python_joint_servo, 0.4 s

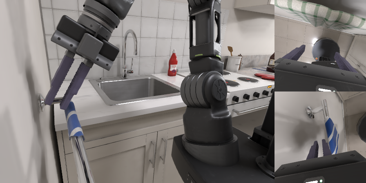R joints -3 -14 15 122 -29 51 117, 465 -187 1119, 50 0 -86, -86 -1 -50, 16. L joints 22 -19 33 126 -10 74 12, 327 198 1067, 0 0 -100, 0 -100 0, 110. Torso joints 541. Camera 461 147 1246, -42 -84 -33, -90 44 4
right.servo_j([-0.050, -0.253, 0.255, 2.131, -0.514, 0.885, 2.037])
right.gripper.move(0.016)
left.servo_j([0.390, -0.336, 0.571, 2.192, -0.174, 1.294, 0.202])
left.gripper.move(0.110)
torso.move(0.541)

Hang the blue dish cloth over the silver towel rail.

right.servo_j([-0.082, -0.357, 0.267, 2.088, -0.446, 1.029, 1.983])
